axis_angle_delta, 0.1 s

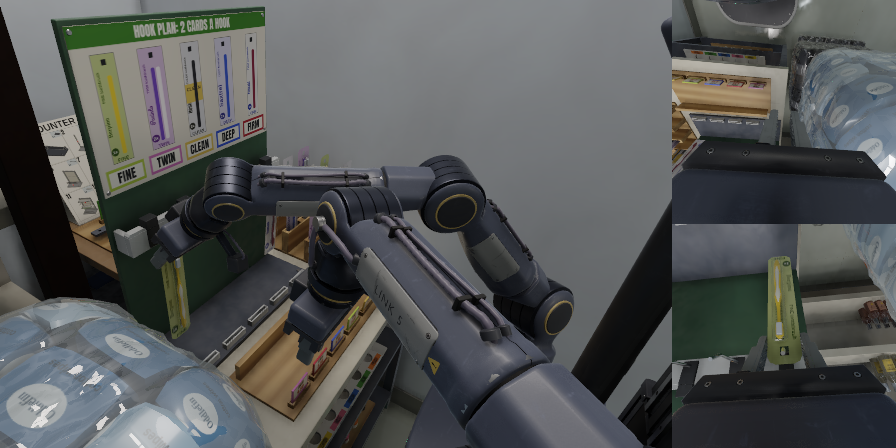R 632 146 272, 64 1 -76, -1 100 1, 45. L 314 191 282, 21 0 -98, 0 100 0, 17. Base. Camera 124 518 721, 39 -75 -54, -86 -50 8

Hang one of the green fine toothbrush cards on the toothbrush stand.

right position: 1.7 0.1 -0.1; rotation: 0.22 -0.98 0.01 1.2; gripper: 3.8
left position: 0.0 0.0 0.0
base: 0.0 0.0 0.0
